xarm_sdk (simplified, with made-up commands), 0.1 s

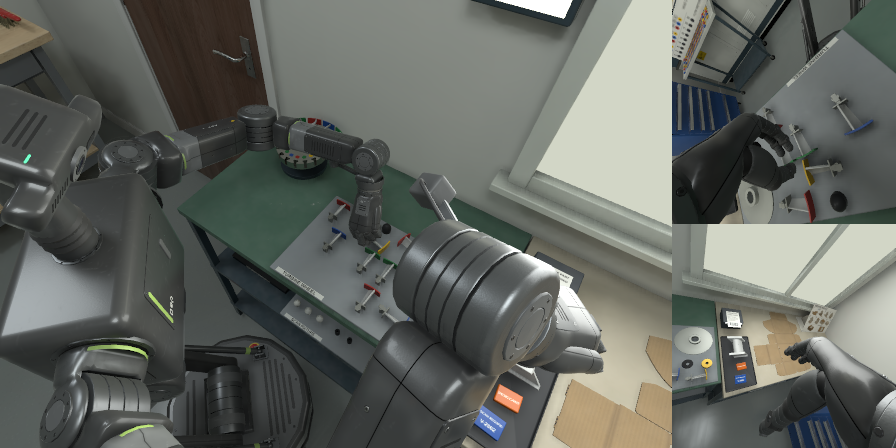R 502 -287 541, 0 0 -100, 100 0 0, 96, tips 15 -12 123, 21 106 124, 4 106 125, -13 107 122, -28 104 102. L 502 168 116, 35 6 -93, 62 73 28, 16, tips 15 -31 124, 24 -62 126, 6 -62 125, -10 -40 66, -21 -39 59. Base. Camera 299 -385 943, 12 58 -80, 98 -22 -1
right.set_servo_cartesian([501.7, -286.9, 540.9, 179.9, 0.0, 90.0])
right.set_gripper_position(850)
right.move_thumb(14.9, -12.0, 123.1)
right.move_index(21.1, 105.6, 124.2)
right.move_middle(3.9, 106.3, 125.3)
right.move_ring(-12.6, 106.7, 121.6)
right.move_little(-28.2, 104.4, 102.2)
left.set_servo_cartesian([502.3, 167.6, 115.9, 163.3, 12.8, 136.0])
left.set_gripper_position(138)
left.move_thumb(15.1, -31.3, 124.1)
left.move_index(23.8, -61.9, 125.6)
left.move_middle(6.1, -61.9, 125.0)
left.move_ring(-10.1, -40.3, 65.6)
left.move_little(-21.4, -38.8, 59.2)
base.move(0.0, 0.0, 0.0)

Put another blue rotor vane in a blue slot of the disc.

right.set_servo_cartesian([501.8, -287.4, 540.8, 179.9, 0.0, 90.0])
left.set_servo_cartesian([502.1, 102.2, 116.7, 164.1, 12.6, 131.1])
left.set_gripper_position(144)
left.move_thumb(15.3, -31.1, 124.2)
left.move_index(23.8, -62.0, 125.6)
left.move_middle(6.1, -61.9, 124.9)
left.move_ring(-10.2, -40.3, 65.4)
left.move_little(-21.1, -38.9, 59.2)
